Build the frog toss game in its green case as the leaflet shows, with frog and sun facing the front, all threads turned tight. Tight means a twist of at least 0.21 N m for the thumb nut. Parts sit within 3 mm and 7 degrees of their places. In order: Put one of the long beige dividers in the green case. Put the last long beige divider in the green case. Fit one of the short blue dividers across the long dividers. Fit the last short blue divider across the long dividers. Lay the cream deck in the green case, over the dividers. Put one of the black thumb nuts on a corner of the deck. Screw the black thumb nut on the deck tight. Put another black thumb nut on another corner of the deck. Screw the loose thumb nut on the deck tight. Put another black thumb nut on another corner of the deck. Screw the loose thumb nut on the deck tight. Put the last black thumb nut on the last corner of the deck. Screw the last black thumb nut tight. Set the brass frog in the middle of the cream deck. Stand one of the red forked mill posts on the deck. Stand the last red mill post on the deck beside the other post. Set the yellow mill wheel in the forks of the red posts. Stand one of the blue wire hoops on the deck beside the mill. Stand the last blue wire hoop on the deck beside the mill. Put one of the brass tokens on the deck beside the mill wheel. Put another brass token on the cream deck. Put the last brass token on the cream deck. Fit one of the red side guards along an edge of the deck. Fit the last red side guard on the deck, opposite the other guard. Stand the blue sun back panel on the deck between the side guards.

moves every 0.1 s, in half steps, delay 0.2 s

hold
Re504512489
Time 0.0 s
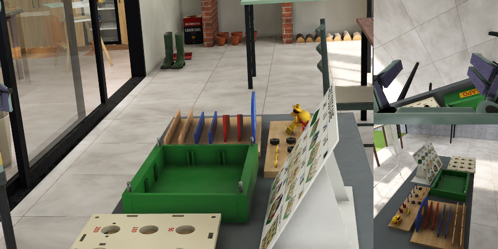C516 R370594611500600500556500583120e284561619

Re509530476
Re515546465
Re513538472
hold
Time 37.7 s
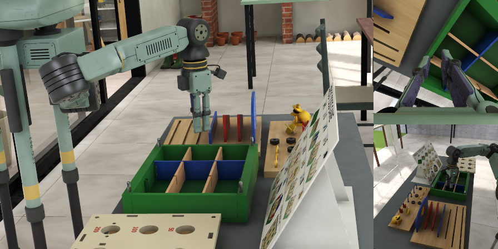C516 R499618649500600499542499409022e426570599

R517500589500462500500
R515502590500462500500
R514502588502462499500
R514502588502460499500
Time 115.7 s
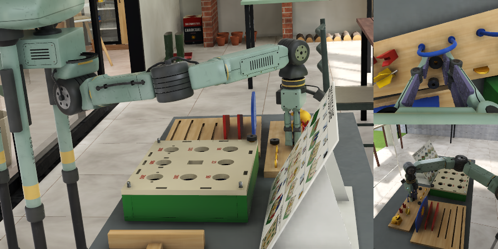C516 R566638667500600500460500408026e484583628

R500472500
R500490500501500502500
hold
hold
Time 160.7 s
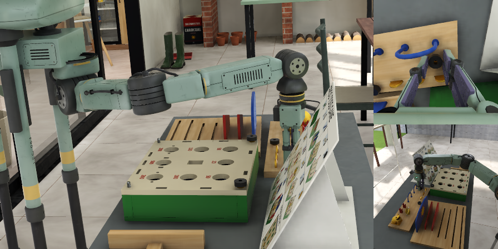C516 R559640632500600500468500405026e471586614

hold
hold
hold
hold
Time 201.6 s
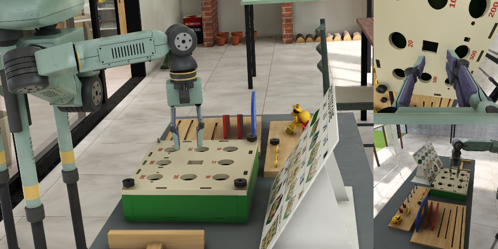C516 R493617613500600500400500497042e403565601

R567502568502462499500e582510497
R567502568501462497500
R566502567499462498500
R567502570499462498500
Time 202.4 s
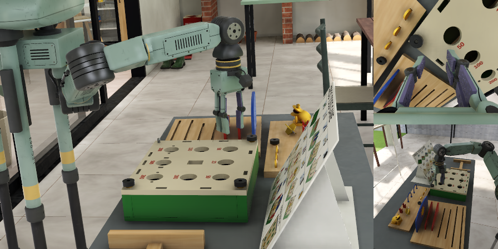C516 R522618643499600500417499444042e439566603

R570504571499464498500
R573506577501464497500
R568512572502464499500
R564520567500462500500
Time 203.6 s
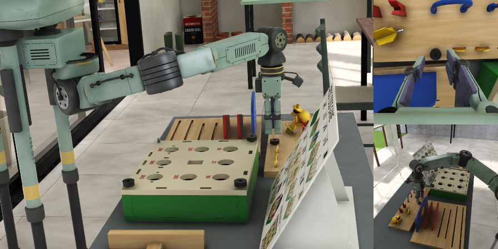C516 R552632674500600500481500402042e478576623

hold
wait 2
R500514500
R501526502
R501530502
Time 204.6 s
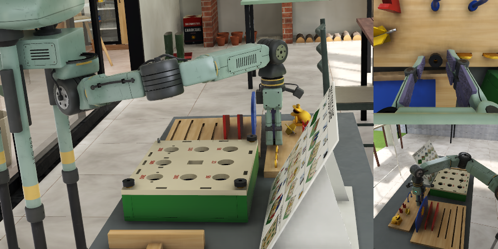C516 R552640674500600499483499401042e478581622

R500500500500500500460
R500500500500500500460
R500500500500500500460
R500500500500500500464
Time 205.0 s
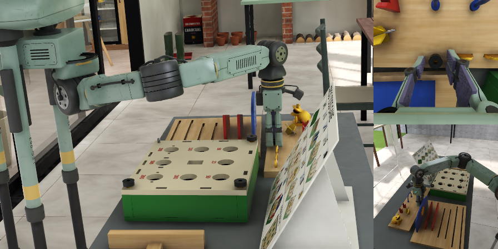C516 R552640674500600500484500401042e478581622

hold
hold
hold
hold
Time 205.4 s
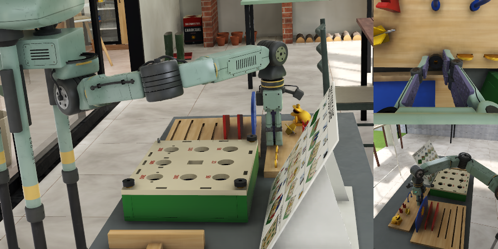C516 R552640674500600500484500401026e478581622

hold
hold
R500482500
R500462500
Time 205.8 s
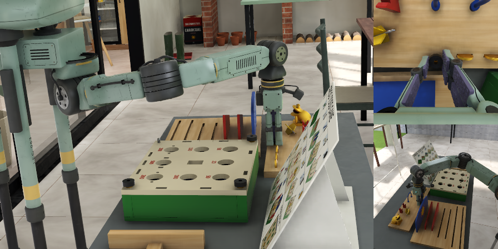C516 R552640674500600500484500401025e478581622

R500450500e500484504
R498454501
R500472500
hold
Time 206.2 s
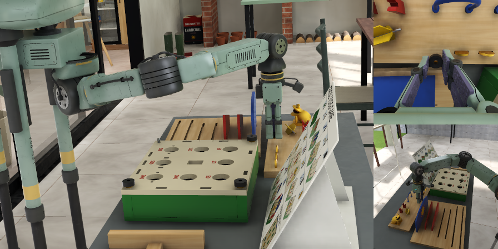C516 R552634674500600500484500401025e478579622

hold
hold
R500474500500494500500
R497448499500488500500
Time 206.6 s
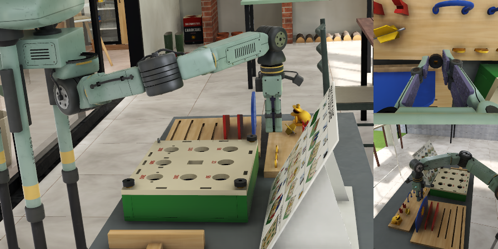C516 R552630674500600500484500401025e478577623

R486432498500476500500
R469432490498466501500
R442440480500462500500
R418454474500462500500
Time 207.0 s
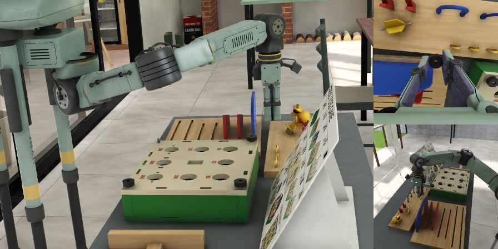C516 R550620674500600500496500400025e477573623

R399472467501466502500
R389484465499470503500
R390496467499474503500
R389502465501474502500
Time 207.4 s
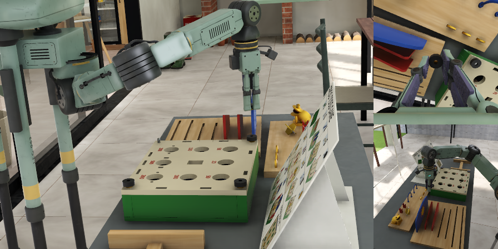C516 R532611668501600500522500402025e465569614

R389504465502474504500e404510454
R388506463500472504500e395498462
R387506466499470503500e395508467
R389506465501472502500e386508473
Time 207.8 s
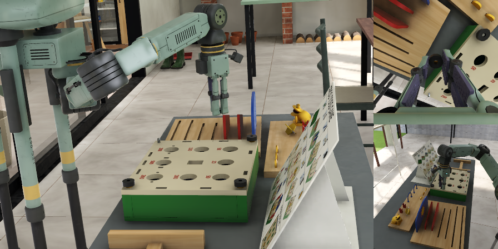C516 R512611661501600500538500408025e446571603

R387506466501472502500e377506482
R387508466501472502500e370502494
R393516468499470503500e368508501
R403526470500472504500e373508510
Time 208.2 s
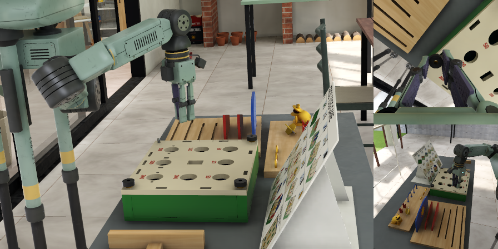C516 R486612653501600500559499419025e421572598

R435534479502476504500e412514510
R469536490501482502500
R492524497
hold
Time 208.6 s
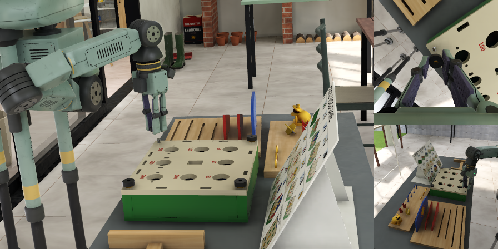C516 R469618648500600500573500432025e396575599

R500500500
hold
R500500500500498500500
R504500505500492500500
R509502509500484500500
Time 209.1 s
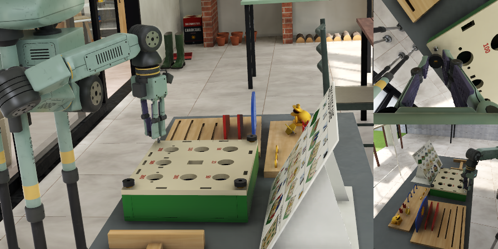C516 R468620648500600500575500434025e395576598

R510504513500478500500
R510504513500474500500e515490500
R509504509500480500500e504478505
R505506506500490500500e496478506
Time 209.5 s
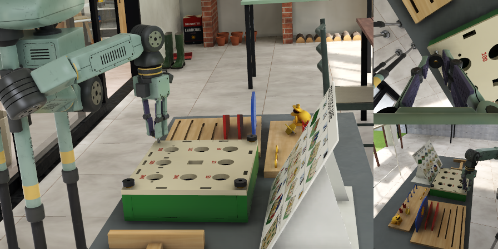C516 R470620649500600500581500442025e398577597

R502510504e495492503
R500512500
R500514500
R500514500
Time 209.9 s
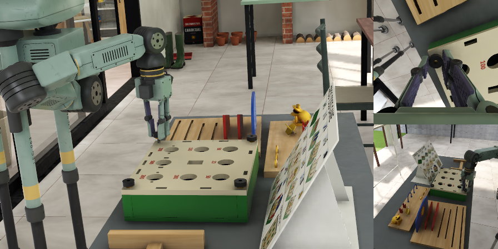C516 R471622651500600500586500450025e399574598

R500510500
hold
hold
R500504500500544500500
R500504500500588500500
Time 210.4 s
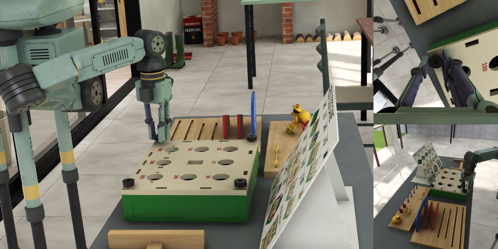C516 R471624651500600500586500449025e399575598

R500504500500610500500e481454520
R500504500500612500500e490476511
R500504500500612500500e497494503
R500504500500614500500e501506497
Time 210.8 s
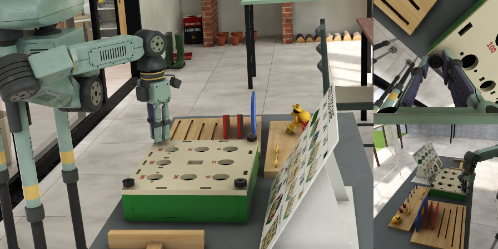C516 R471624651500600500551500414025e396568601

R500504500500614500500e499496503
R500504500500614500500e497492503
R500504500500614500500e500500500
R500504500500612500500e505508496
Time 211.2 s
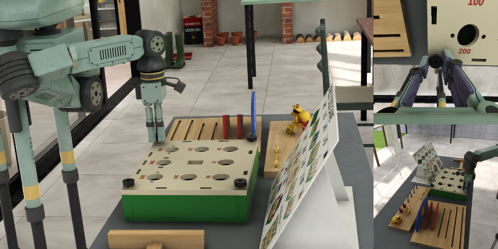C516 R471624651500600500475500403025e395567602

R500504500500612500500e501504497
R500504500502612499500e498502501
R500504500502614499500e496500502
R500504500500614500500e494488505
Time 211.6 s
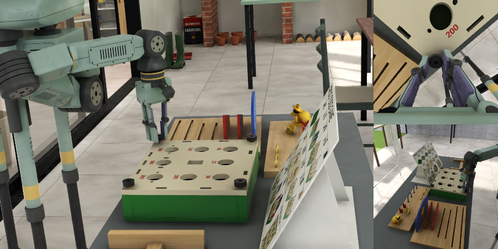C516 R471624651500600500412500452025e396567602

R500504500500614500500e493484508
R500504500500604500500e493484508
R500504500500568500500
hold
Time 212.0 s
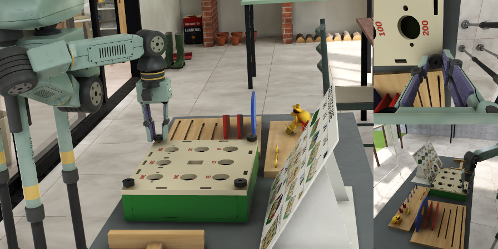C516 R471624651500600500405500530025e395564603

hold
hold
R500504500500500500510
R500504500500500500509
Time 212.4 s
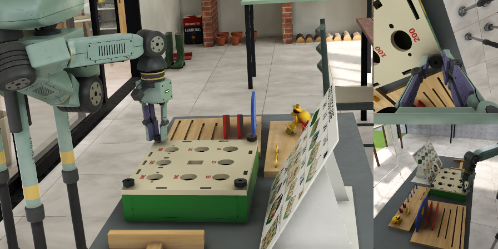C516 R471624651500600500418500557025e394562604

hold
hold
hold
hold
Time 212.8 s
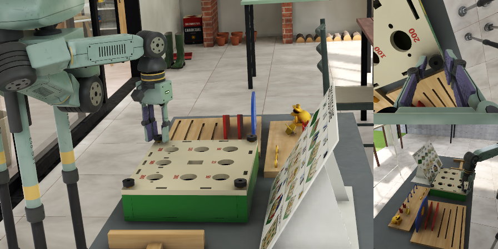C516 R471624651500600500418500557034e394563604

R500500500500494500500
R499502498500484500500
R499504498500458500500
R500502500500424500500
R500500500500400500500e523566469
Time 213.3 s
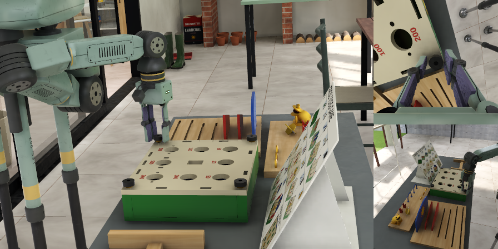C516 R471624651500600500413500550034e394563603

R500500500500394500500
R500502500500390500500
R500502500498390501500e515528489
R500500500498390501500e499498498
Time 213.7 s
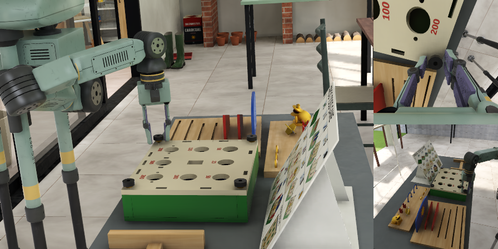C516 R471625651500600500402500482034e398576598

R500500500500394500500e500500500
R500500500500390500500e500502500
R500500500500390500500e502504499
R500500500500390500500e500500500
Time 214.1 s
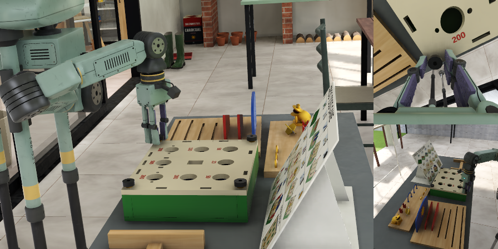C516 R471625651500600500436500423034e400579597

R500500500500392500500e496494502
R500500500500392500500e498496501
R498500501500390500500e504506498
R500500500500392500500e502504499
